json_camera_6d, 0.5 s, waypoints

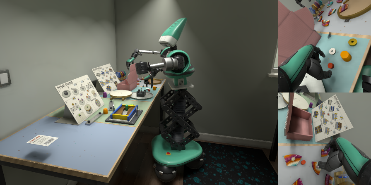R -101 -276 2201, 0 96 28, -77 18 -61, 27, tips 16 18 124, 15 76 125, 6 44 74, -10 40 66, -22 39 60. L 102 -62 1915, 1 95 30, 65 22 -72, 35, tips 15 -12 124, 15 -81 125, 7 -43 74, -10 -41 66, -21 -39 60. Base. Camera 546, 0 -96 -29
{"right": {"position": [-0.101, -0.276, 2.201], "rotation": [0.637, 0.221, -0.738, -0.771, 0.177, -0.612], "gripper": 0.027, "thumb": [0.016, 0.018, 0.124], "index": [0.015, 0.076, 0.125], "middle": [0.006, 0.044, 0.074], "ring": [-0.010, 0.040, 0.066], "little": [-0.022, 0.039, 0.060]}, "left": {"position": [0.102, -0.062, 1.915], "rotation": [0.757, -0.203, 0.621, 0.653, 0.221, -0.724], "gripper": 0.035, "thumb": [0.015, -0.012, 0.124], "index": [0.015, -0.081, 0.125], "middle": [0.007, -0.043, 0.074], "ring": [-0.010, -0.041, 0.066], "little": [-0.021, -0.039, 0.060]}, "base": [0.000, 0.000, 0.000]}

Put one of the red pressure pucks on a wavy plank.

{"right": {"position": [-0.102, -0.276, 2.201], "rotation": [0.637, 0.220, -0.739, -0.771, 0.177, -0.612], "gripper": 0.027, "thumb": [0.015, 0.018, 0.124], "index": [0.015, 0.075, 0.125], "middle": [0.006, 0.044, 0.074], "ring": [-0.010, 0.040, 0.065], "little": [-0.021, 0.039, 0.059]}, "left": {"position": [0.103, -0.031, 1.922], "rotation": [0.752, -0.198, 0.629, 0.660, 0.222, -0.718], "gripper": 0.024, "thumb": [0.015, -0.020, 0.124], "index": [0.015, -0.071, 0.125], "middle": [0.007, -0.044, 0.074], "ring": [-0.010, -0.041, 0.066], "little": [-0.021, -0.039, 0.060]}, "base": [0.000, 0.000, 0.000]}
